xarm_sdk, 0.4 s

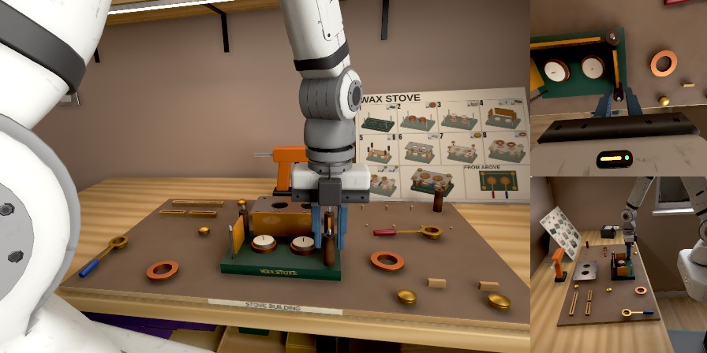R 443 -140 76, 1 1 -100, 14 -99 -1, 25. Base. Camera -13 -204 329, 90 33 -30, 32 -94 -6
arm.set_servo_cartesian([442.7, -139.5, 76.1, -179.7, -0.8, 8.0])
arm.set_gripper_position(192)
base.move(0.0, 0.0, 0.0)

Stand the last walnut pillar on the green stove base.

arm.set_servo_cartesian([443.1, -139.1, 106.8, -179.7, -0.8, 8.0])
base.move(-0.1, 0.0, 0.0)
